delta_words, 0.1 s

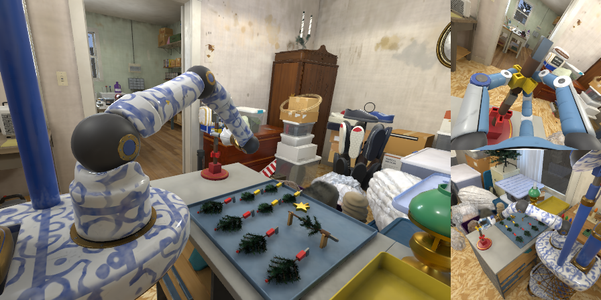R -25 227 1044, -53 -1 85, 85 3 53, 22, tips 0 -24 145, 13 10 145, -13 11 145. Base. Camera 456, 1 29 96, 100 -5 0

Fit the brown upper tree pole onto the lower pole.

R down 5 close 15t500518492i480486486m518486487 B500500500
